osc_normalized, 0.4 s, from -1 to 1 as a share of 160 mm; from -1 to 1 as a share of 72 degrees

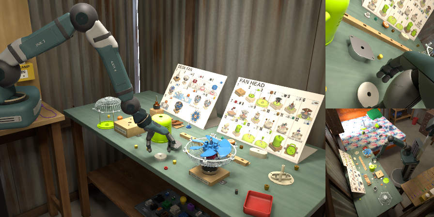R 612 -65 41, 1 0 -100, 99 -14 1, 64, tips 15 7 124, 21 86 125, 4 86 125. Base. Camera 320 -1132 615, 26 91 -33, 96 -28 0

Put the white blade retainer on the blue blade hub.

[0.016, -0.003, -0.148, 0.000, 0.000, 0.000, -0.34, 0.000, 0.000, 0.000, 0.000, 0.000, 0.000, 0.000, 0.000, 0.000, 0.000, 0.000, 0.000]
